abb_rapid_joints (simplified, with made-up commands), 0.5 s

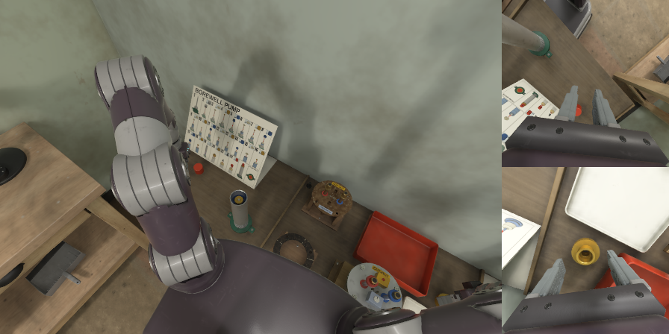R joints 54 68 26 59 1 27 -80, 333 -559 60, 1 0 -100, -43 90 0, 79. L joints 43 26 33 93 -4 37 -15, 307 435 248, -14 -7 -99, -42 91 0, 29. Torso joints 832. Base. Head 24 56. Camera 7 28 936, 51 23 -83, 41 -91 0
T_ROB_R: MoveAbsJ [53.9,68.3,25.6,58.8,0.9,27.1,-80.3], v10, fine, tool0;
T_ROB_R: g_MoveTo 78.6;
T_ROB_L: MoveAbsJ [43.4,26.1,32.6,93.1,-4.4,37.1,-14.8], v10, fine, tool0;
T_ROB_L: g_MoveTo 29.5;
Set_torso [832.4];
Set_base [0.0,0.0,0.0];
Set_head [24.0,56.0];

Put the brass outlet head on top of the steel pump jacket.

T_ROB_R: MoveAbsJ [54.0,69.1,25.6,58.3,0.9,26.9,-80.4], v10, fine, tool0;
Set_base [0.1,0.1,0.0];
